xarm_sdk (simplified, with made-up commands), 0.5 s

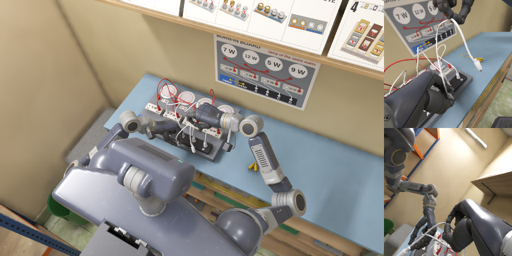R 401 113 280, -4 66 -75, -4 75 66, 0, tips 18 39 107, 19 51 108, 7 45 63, -10 43 56, -22 41 51. L 375 188 122, -8 -36 -93, -91 40 -7, 4, tips 14 -36 124, 24 -56 126, 6 -56 126, -10 -43 56, -22 -42 51. Base. Camera -108 -265 1202, 44 33 -83, 48 -87 -9
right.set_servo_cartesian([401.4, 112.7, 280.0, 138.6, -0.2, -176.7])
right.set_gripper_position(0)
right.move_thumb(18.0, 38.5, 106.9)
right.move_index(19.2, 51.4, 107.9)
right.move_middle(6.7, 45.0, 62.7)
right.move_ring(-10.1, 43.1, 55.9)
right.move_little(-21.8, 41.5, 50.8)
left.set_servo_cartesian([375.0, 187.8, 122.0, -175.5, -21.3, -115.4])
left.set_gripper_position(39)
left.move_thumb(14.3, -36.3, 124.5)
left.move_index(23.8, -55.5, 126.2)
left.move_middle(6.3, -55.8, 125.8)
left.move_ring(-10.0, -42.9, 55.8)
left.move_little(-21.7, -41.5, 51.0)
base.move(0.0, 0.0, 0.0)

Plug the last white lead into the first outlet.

right.set_servo_cartesian([402.3, 165.5, 280.6, 138.0, 0.2, -179.3])
right.move_thumb(18.7, 47.2, 102.1)
right.move_index(21.2, 43.7, 103.1)
right.move_ring(-10.3, 43.4, 55.8)
right.move_little(-21.4, 41.5, 50.8)
left.set_servo_cartesian([429.6, 269.7, 115.2, -174.7, -18.3, -113.8])
left.set_gripper_position(0)
left.move_thumb(16.5, -50.4, 119.9)
left.move_index(22.0, -47.5, 123.2)
left.move_middle(5.7, -49.2, 122.5)
left.move_ring(-10.1, -43.2, 55.5)
left.move_little(-21.2, -41.1, 51.5)
base.move(0.0, -0.2, 0.0)
